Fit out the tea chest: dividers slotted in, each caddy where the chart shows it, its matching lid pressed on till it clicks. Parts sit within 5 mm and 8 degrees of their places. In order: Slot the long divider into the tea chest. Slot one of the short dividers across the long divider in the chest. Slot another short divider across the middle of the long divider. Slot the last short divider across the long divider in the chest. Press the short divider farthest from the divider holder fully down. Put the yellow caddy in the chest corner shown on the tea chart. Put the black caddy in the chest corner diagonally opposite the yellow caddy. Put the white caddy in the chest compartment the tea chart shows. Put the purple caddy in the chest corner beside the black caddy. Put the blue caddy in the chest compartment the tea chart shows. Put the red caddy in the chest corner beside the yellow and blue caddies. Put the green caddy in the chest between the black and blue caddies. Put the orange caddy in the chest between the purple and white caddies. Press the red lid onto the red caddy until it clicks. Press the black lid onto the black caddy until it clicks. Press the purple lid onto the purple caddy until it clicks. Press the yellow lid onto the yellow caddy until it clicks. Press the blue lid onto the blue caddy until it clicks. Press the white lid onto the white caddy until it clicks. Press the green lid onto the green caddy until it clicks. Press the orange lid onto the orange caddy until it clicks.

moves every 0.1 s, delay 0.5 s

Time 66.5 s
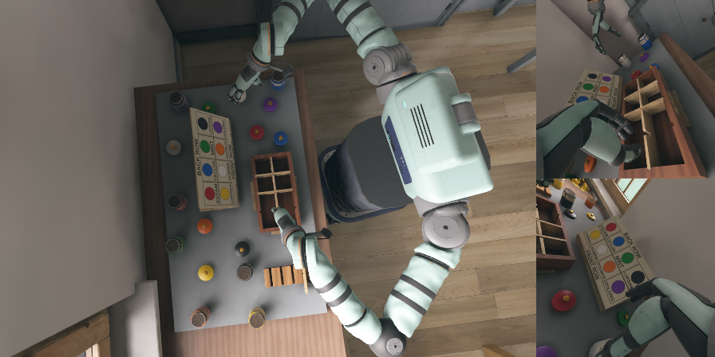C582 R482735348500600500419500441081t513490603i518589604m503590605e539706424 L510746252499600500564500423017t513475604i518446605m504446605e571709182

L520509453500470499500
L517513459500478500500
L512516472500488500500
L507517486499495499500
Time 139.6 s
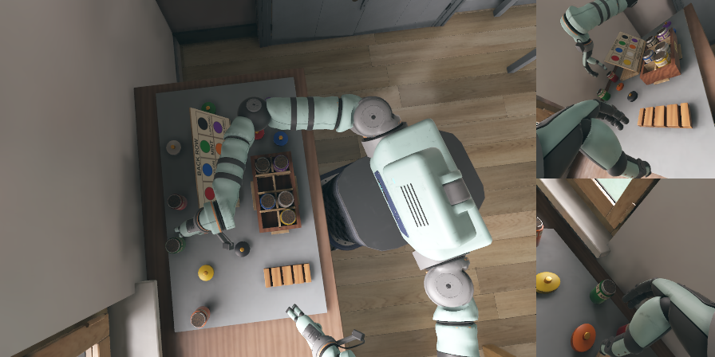C582 R445737247500600500401500484060t513503605i518575605m503575605e489707322 L523736187500600500580500440059t512497604i518425605m503425605e607695139

R476520526500530500500
R485524517500518500500
R494523509500507500500
R500513504
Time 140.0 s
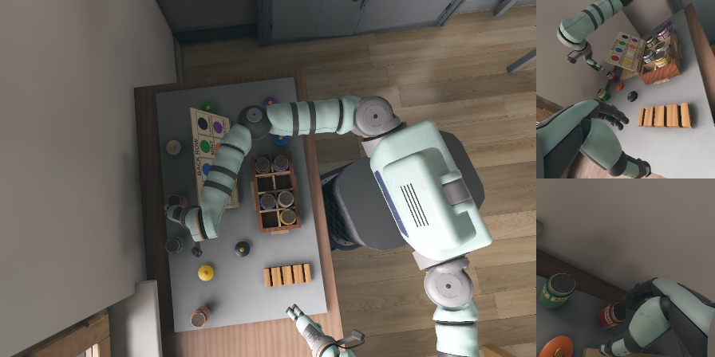C582 R435739257500600500409500541060t513503605i518575605m503575605e490704315 L523736187500600500580500440059t512497604i518425605m503425605e607695139

R502503502
hold
R502499501
R502500501
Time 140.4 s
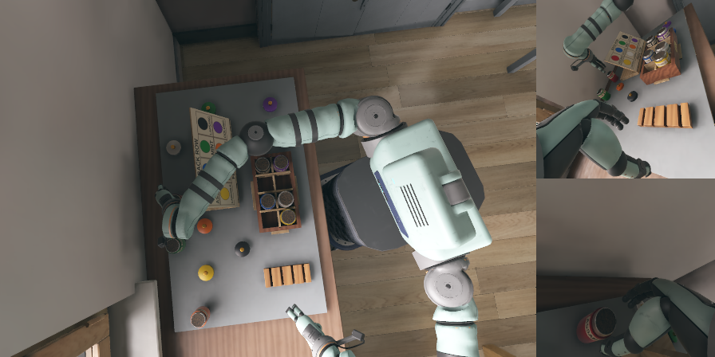C582 R424747266500600500434500575060t513503605i518575605m503575605e491706305 L523736186500600500580500440059t512497604i518425605m503425605e607695139

R501505501
R500511501
R500514501
R501513501
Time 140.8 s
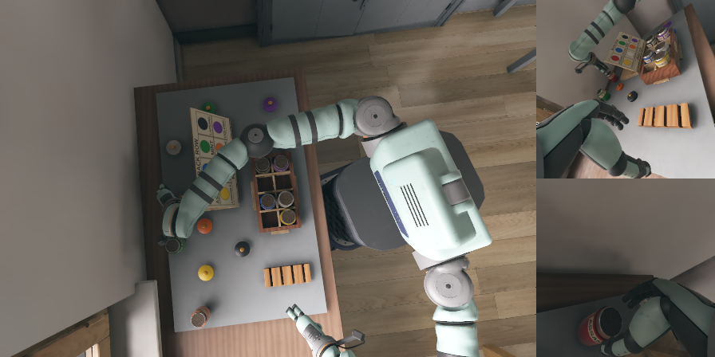C582 R424751267500600500435500576060t513503605i518575605m503575605e491708305 L523736187500600500580500440059t512497604i518425605m503425605e607695139

R502509501
R502506502
hold
hold
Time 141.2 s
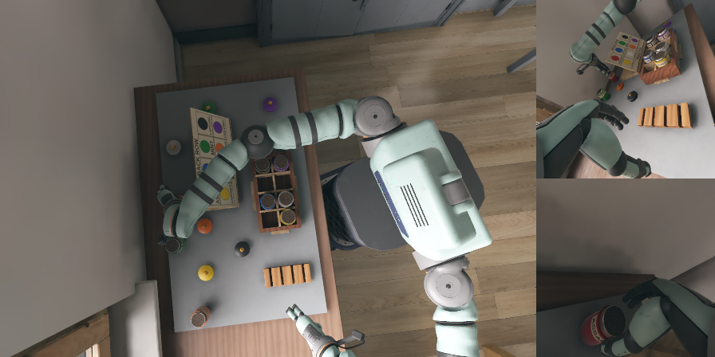C582 R423754267500600500435501576060t513503605i518575605m503575605e491709304 L523736187500600500580500440059t512497604i518425605m503425605e607695139

R502498501
hold
hold
hold
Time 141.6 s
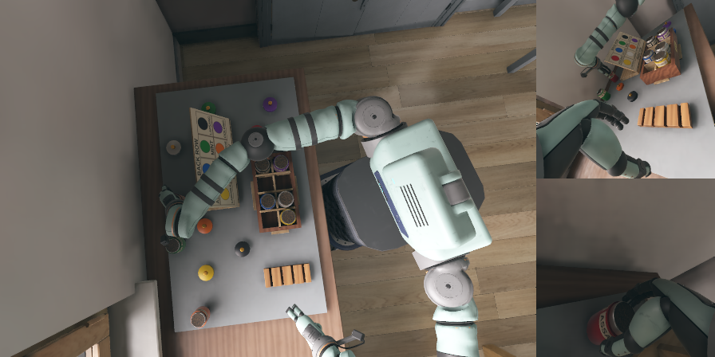C582 R423759267500600500435500576060t513503605i518575605m503575605e491712303 L523736187500600500580500440059t512497604i518425605m503425605e607695139

R503498502
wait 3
Rt500505500i500494500m500495500
hold
Rt500505500m500495500
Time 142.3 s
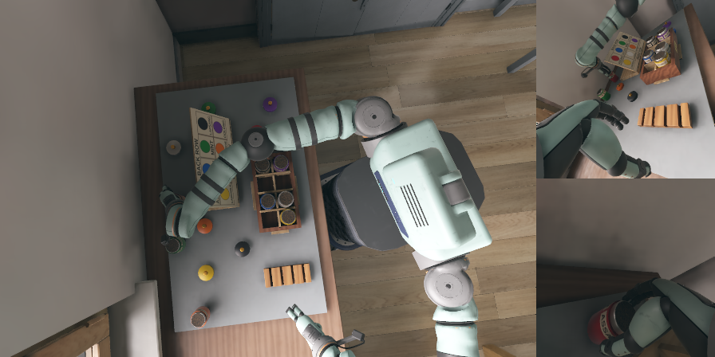C582 R423759267500600500435500576060t513503605i518575605m503575605e491712304 L523736187500600500580500440059t512497604i518425605m503425605e607695139

Rt500505500i500495500m500495500
Rt500504500i500495500m500495500
Rt500504500i500495500m500495500
Rt500499500i499500500m500495500
Rt500503500i499498500m500499500
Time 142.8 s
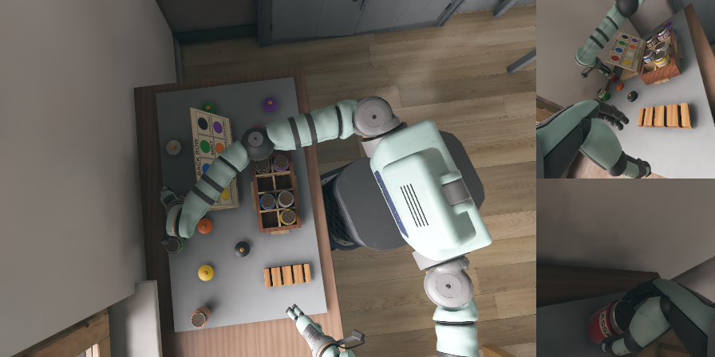C582 R423759267500600500435500576053t513506605i518571605m503572605e491712304 L523736187500600500580500440059t512497604i518425605m503425605e607695139

Rt500510499i499494499m500498499
Rt501518498i500490499m500497499
R503491499501499501500t501518498i500490499m500495499
R505478496501496501500t501518498i500489499m501494499
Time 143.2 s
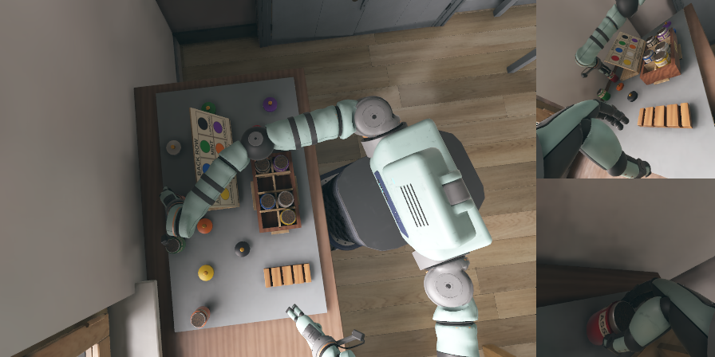C582 R423759267500600500435500576045t513509605i518567605m503567605e491712304 L523736187500600500580500440059t512497604i518425605m503425605e607695139

R512468486500489500500t501517497i499488498m501493498
R523464471500480500500
R533465462500472500500
R540470461500466499500
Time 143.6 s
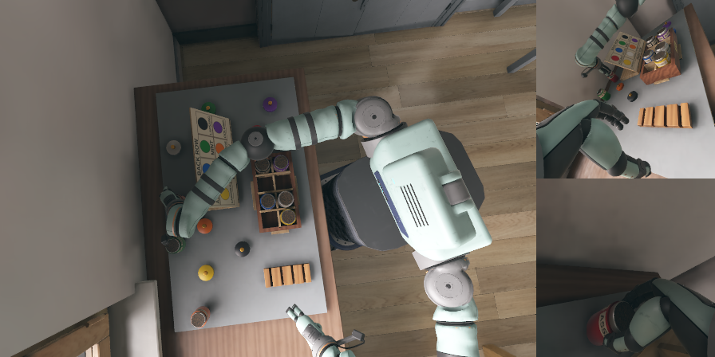C582 R424759267500600500435500576043t513510604i518567605m503566605e491712304 L523736187500600500580500440059t512497604i518425605m503425605e607695139

R544475465500462499500
R547478470499460499500
R550481478499460499500
R553484486500460499500
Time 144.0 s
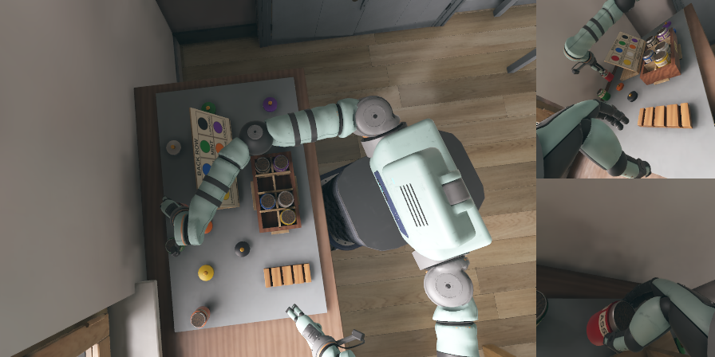C582 R430745257499600501419499559043t513511604i518566605m503566605e491707306 L523736187500600500580500440059t512497604i518425605m503425605e607695139

R555486493500460499500
R558488501500460499500
R560491511500462499500
R561495520500465498500
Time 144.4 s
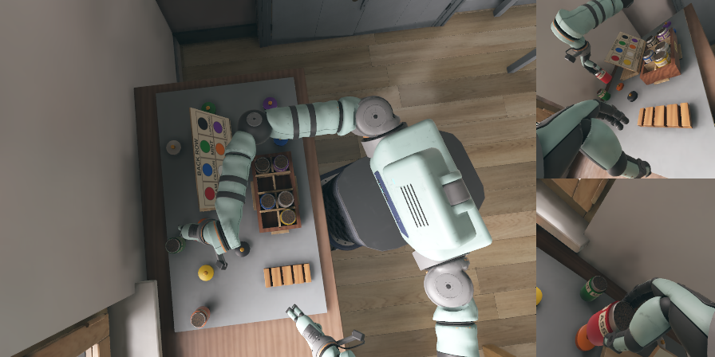C582 R450735242499600500400499505043t513510604i518566605m503566605e490704313 L523736186500600500580500440059t512497604i518425605m503425605e607695139

R555500525500471498500
R546505526500480499500e505512528
R532511522501488499500
R517517513
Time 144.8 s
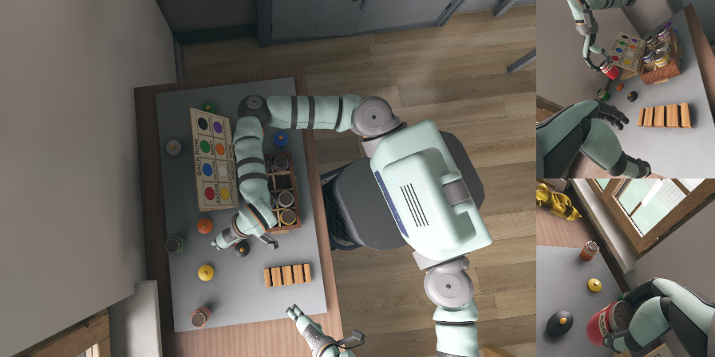C582 R475730240498600500415499447043t513510604i518566605m503566605e489706323 L523736186500600500580500440059t512497604i518425605m503425605e607695139

R507515505
R502507502
R501501501500500499500
hold
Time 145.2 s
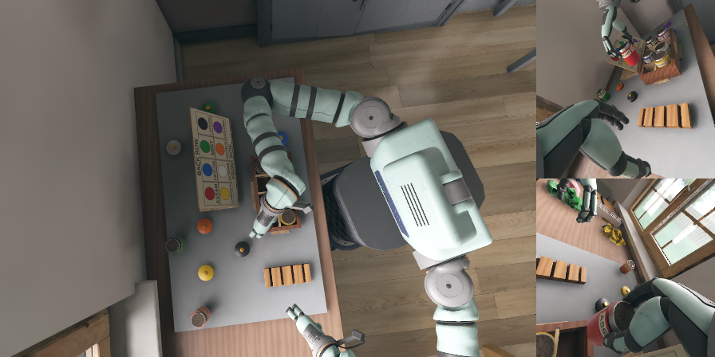C582 R497732251498600500441499419043t513510604i518566605m503566605e491709337 L523736187500600500580500440059t512497604i518425605m503425605e607695139

hold
hold
hold
R500498500
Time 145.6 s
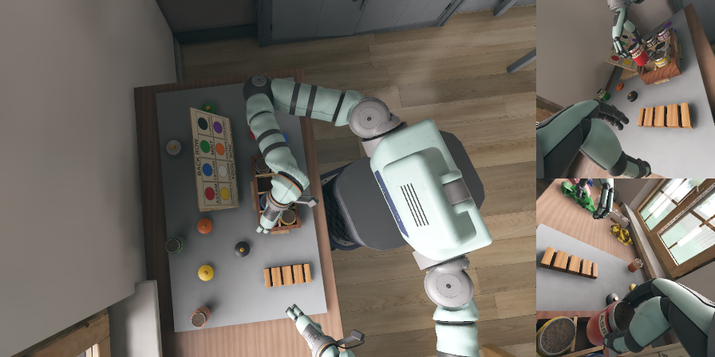C582 R499737253499600500443500418043t513510604i518566605m503566605e492713341 L523736187500600500580500440059t512497604i518425605m503425605e606695139

hold
R500498500
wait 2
R502505501
R502511502499500500500
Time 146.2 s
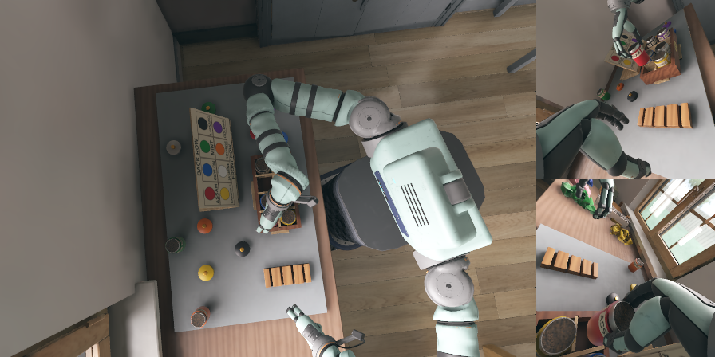C582 R499737253500600500443500418043t513510604i518566605m503566605e492713341 L523736187500600500580500440059t512497604i518425605m503425605e607695139

R501513502
R501514502m500494499
R501512501
R501509500
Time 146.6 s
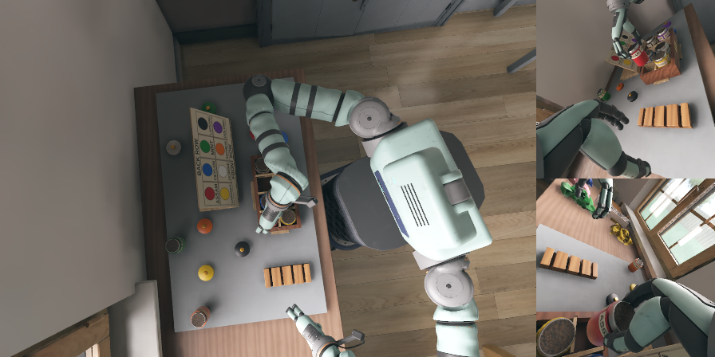C582 R499737253500600500443500418043t513510604i518566605m503566605e492713341 L523736187500600500580500440059t512497604i518425605m503425605e607695139

R501508501
R501509501
R501513501
R501517501
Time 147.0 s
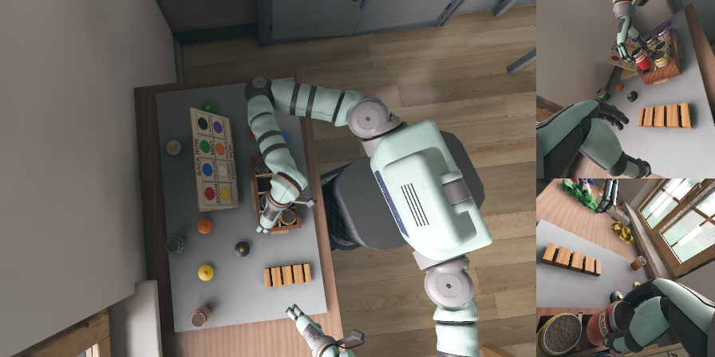C582 R499743253500600500443500418043t513510604i518566605m503566605e493718342 L523736187500600500580500440059t512497604i518425605m503425605e607695139

R501515501e504517501
R501511501
R501507501
R501503501
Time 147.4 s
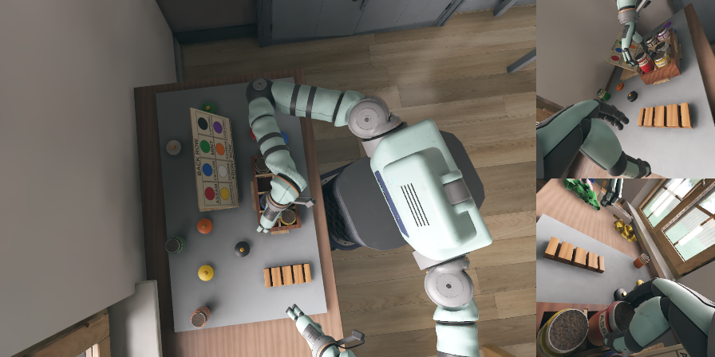C582 R499748253500600500443500418043t513510604i517566605m503566605e493722342 L523736187500600500580500440059t512497604i518425605m503425605e607695139

hold
R501499500
hold
hold
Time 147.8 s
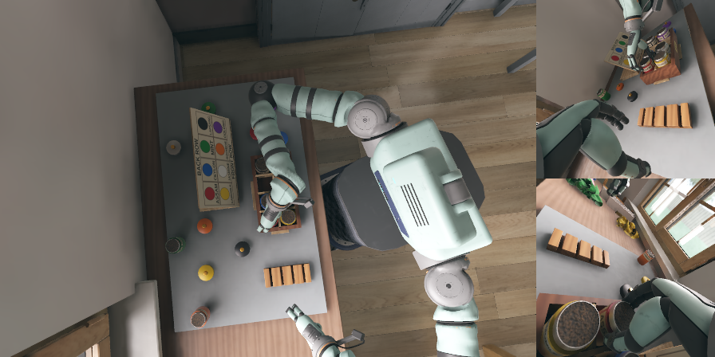C582 R499755253500600500443500418043t513510604i517566605m503566605e495728343 L523736187500600500580500440059t512497604i518425605m503425605e607695139

Rt500514498i500492499m500496499
Rt500505500i500497500m500499500
Rt500499500i500501500m500501500
Rt500499500i500501500m500501500
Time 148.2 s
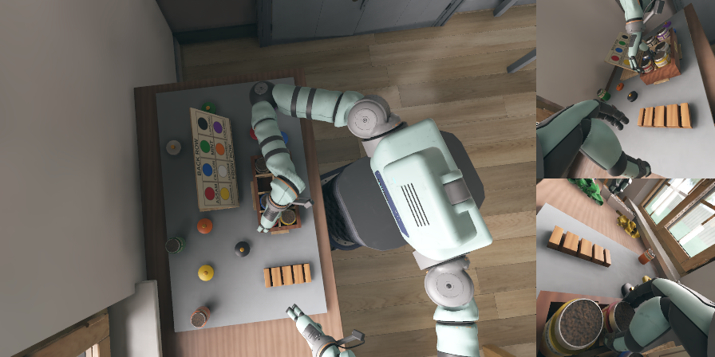C582 R499756253500600500443500418043t513510604i517566605m503566605e495729343 L523736187500600500580500440059t512497604i518425605m503425605e607695139

Rt500498500i500502500m500502500
Rt500498500i500502500m500503500
R501499501t500495500i500506500m500506500
Rt500494500i500507500m500507500
Rt500496500
Rm501503500
R500497501
R500487501
R499476500
R488473497501502500500
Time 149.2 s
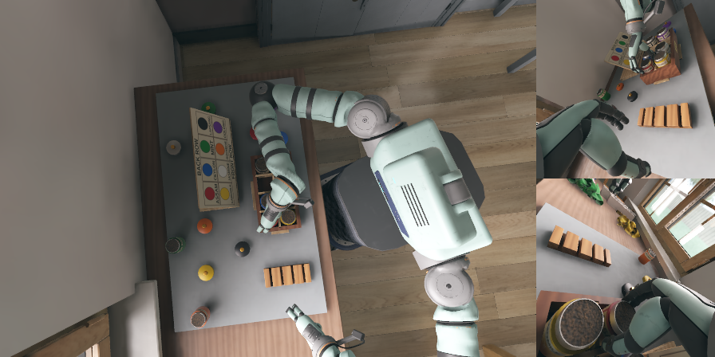C582 R499756253500600500443500418055t512505604i518573605m503572605e495729343 L523736187500600500580500440059t512497604i518425605m503425605e607695139

R474476493501504500500
R458480489500507500500
R445484486499511501500e495498481
R440489485499514501500
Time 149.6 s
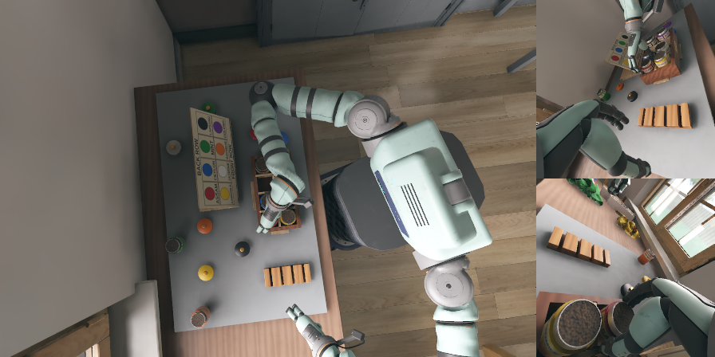C582 R499754253500600500443500418060t512503604i518575605m504575605e495727343 L523736187500600500580500440059t512497604i518425605m503425605e607695139

R439494484500515501500
R438496484500515501500
R439499485500515501500
R439502485499515502500
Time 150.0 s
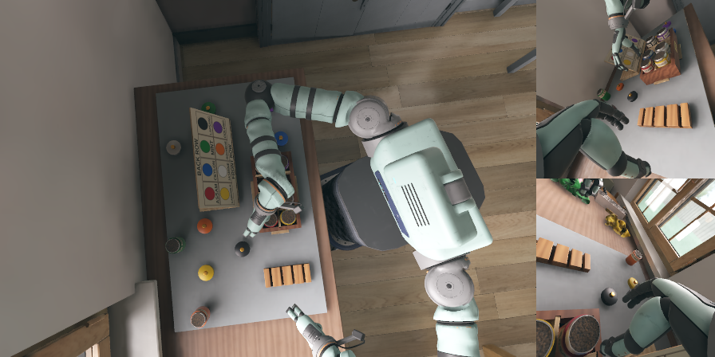C582 R488744250501600501438501422060t512503604i518575605m504575605e492720339 L523736187500600500580500440059t512497604i518425605m503425605e607695139

R440505485499514502500
R444509486500511502500
R453513488500507502500
R470517493500504502500
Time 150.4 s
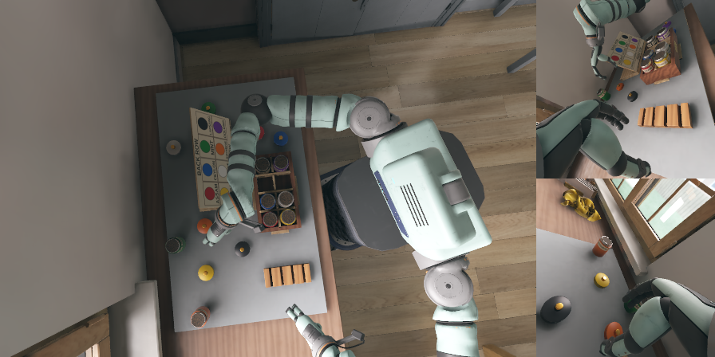C582 R460741242501600501423501437060t512503604i518575605m504575605e490718327 L523736187500600500580500440059t512497604i518425605m503425605e607695139

R485518498
R494511501
hold
hold
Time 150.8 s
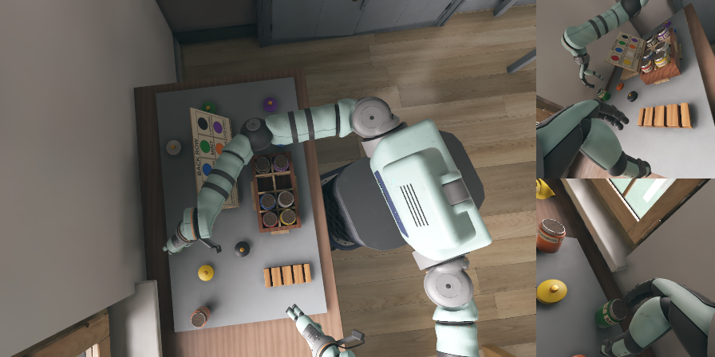C582 R434744235502600500412502453060t512503604i518575605m504575605e491716309 L523736187500600500580500440059t512497604i518425605m503425605e607695139

hold
hold
hold
R502499502
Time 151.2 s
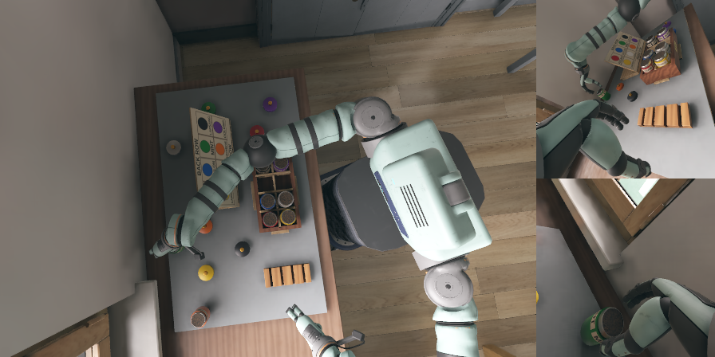C582 R425750232501600500410501456060t512503604i518575605m504575605e493716299 L523736186500600500580500440059t512497604i518425605m503425605e607695139

hold
hold
hold
R500504502
R499511502
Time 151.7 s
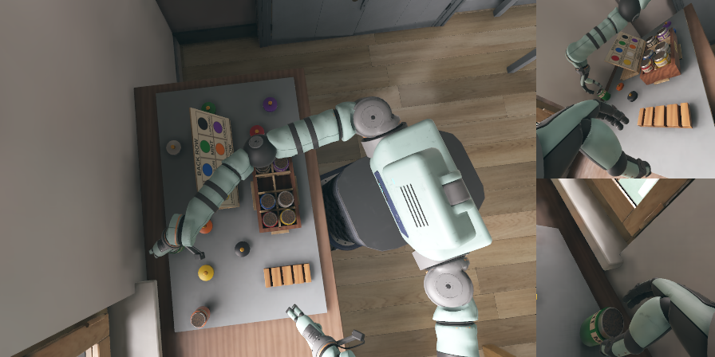C582 R424751232500600500410500456060t512503604i518575605m504575605e493716300 L523736186500600500580500440059t512497604i518425605m503425605e607695139

R500514501
R501513501
R502510502
R502506502
hold
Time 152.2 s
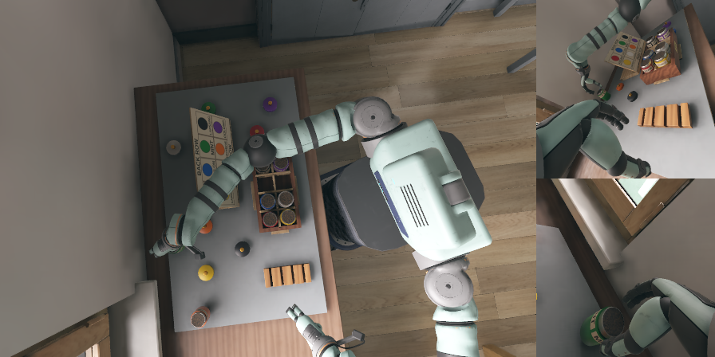C582 R424752232500600500410500457060t512503604i518575605m504575605e493717300 L523736186500600500580500440059t512497604i518425605m503425605e607695139

hold
hold
Rt500506500i500495500m500495500
hold
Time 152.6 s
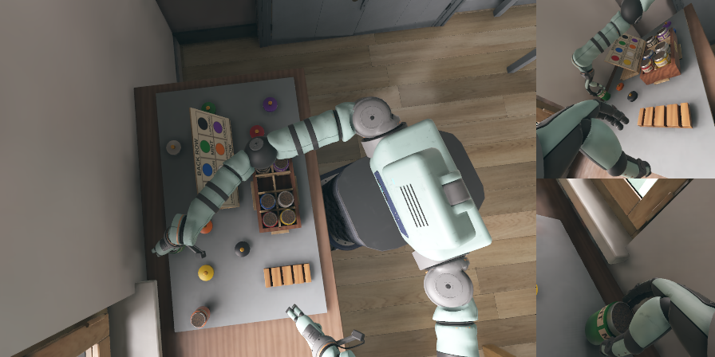C582 R424758232500600500410500456060t512503604i518575605m504575605e493720299 L523736186500600500580500440059t512497604i518425605m503425605e607695139

Ri500495500m500495500
Rt500505500i500495500m500495500
Rt500505500i500495500m500495500
Ri500495500m500495500
Rt500501500i500499500m499500500
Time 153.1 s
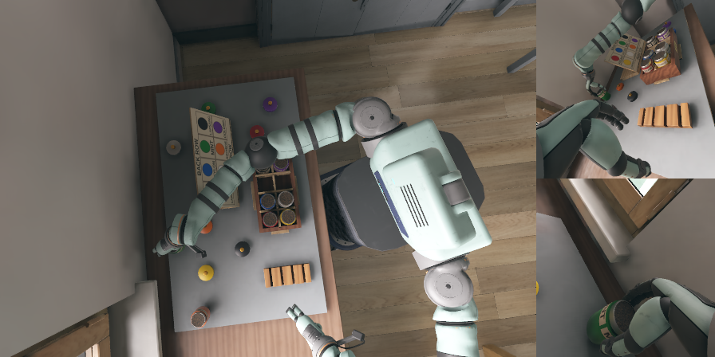C582 R424759232500600500410500456056t513505604i518573605m504573605e493720299 L523736186500600500580500440059t512497604i518425605m503425605e607695139

Rt500507500i500496500m500499500
Rt501514498i500493499m500497499
Rt501518498i500490499m500495499
R503492502t501516498i499489499m500494499
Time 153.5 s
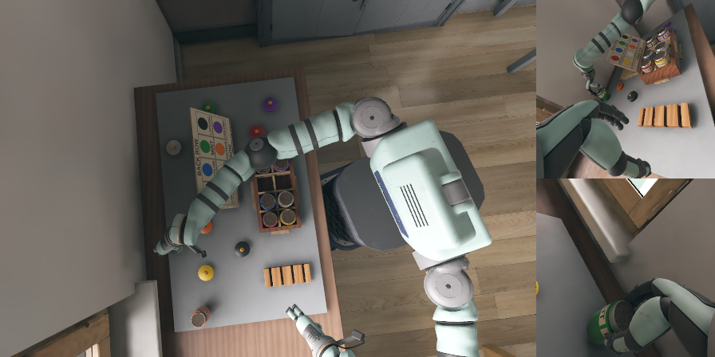C582 R424759232500600500410500456046t513510604i518568605m504568605e493720299 L523736186500600500580500440059t512497604i518425605m503425605e607695139

R506479502500499501500t501517497i499488498m500492498
R518468504499497501500
R534462509499495500500
R546464514500492499500m501494499e493496536
R552469518500490499500e495495539
R554474523500489499500
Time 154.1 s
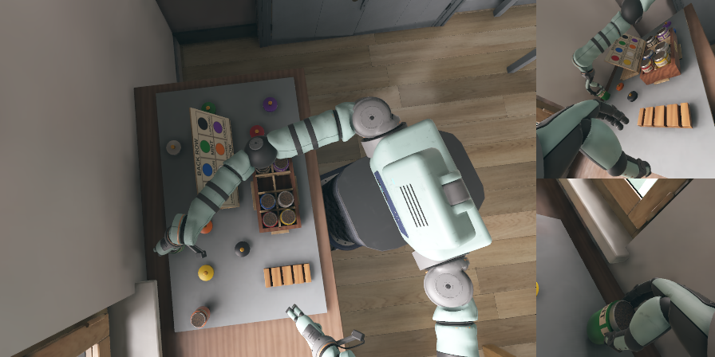C582 R424757233500600500410500456043t513512605i518568605m503567605e493720300 L523736186500600500580500440059t512497604i518425605m503425605e607695139

R555479527501488499500
R554482530501488499500
R553484533500487499500
R551487537501487498500
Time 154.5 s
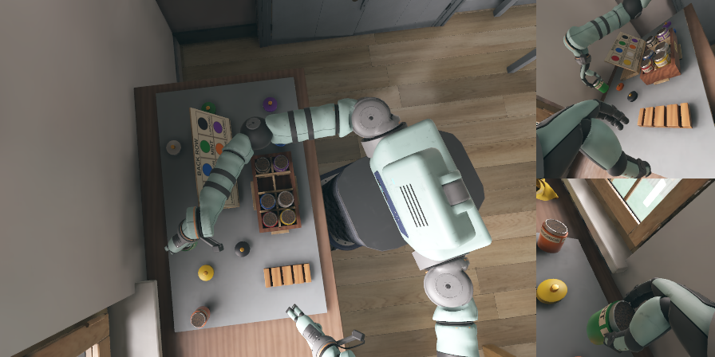C582 R440742236499600499415499448043t513511604i518567605m503566605e490718313 L523736187500600500580500440059t512497604i518425605m503425605e607695139

R549488540501488498500
R547491543501489498500
R544495546501490499500e523492549
R538500544500492499500e528494548
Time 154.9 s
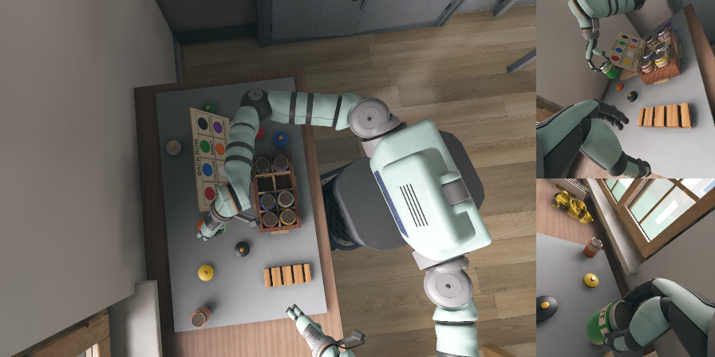C582 R463733249498600499425498434043t513511604i518567605m504567605e490716332 L523736187500600500580500440059t512497604i518425605m503425605e607695139

R530506539500495498500e530494543
R521511529501497498500
R511517516
R504515506
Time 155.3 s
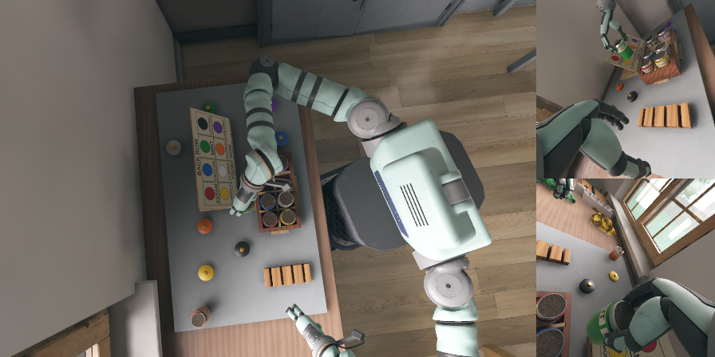C582 R484730267498600499438499422043t513511604i518567605m504567605e496711353 L523736187500600500580500440059t512497604i518425605m503425605e607695139

R501506502
hold
hold
R501504501
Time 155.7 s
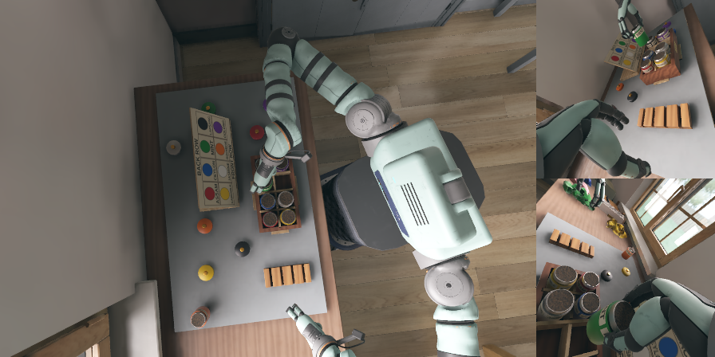C582 R495734281499600499443499418043t513511604i518567605m504567605e508708372 L523736187500600500580500440059t512497604i518425605m503425605e607695139

R501511501
R500513500500500501500
R500513500
R501511501
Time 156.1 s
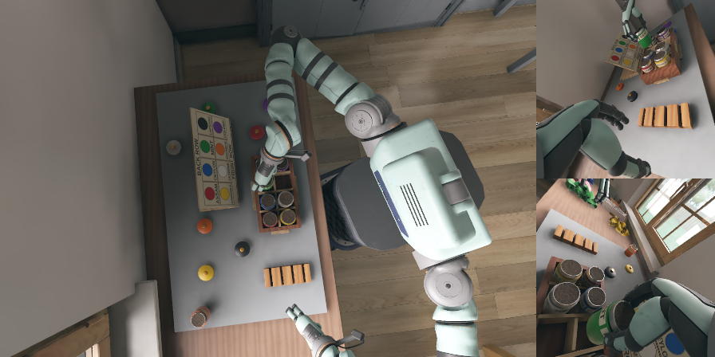C582 R496737282500600500444500417043t513511604i518567605m504567605e510709374 L523736187500600500580500440059t512497604i518425605m503425605e606695139

R502509501
R501508500
R501509500
R501513501
